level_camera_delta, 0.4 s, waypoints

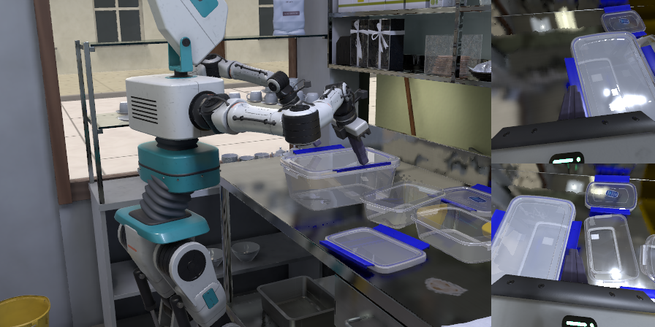R 353 426 1651, 39 85 36, 46 16 -88, 0. L 242 425 1920, 52 85 3, 30 -15 -94, 0. Camera 592, -1 25 97, 100 3 0

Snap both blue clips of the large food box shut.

R498533504499500500500 L502534496500500500500
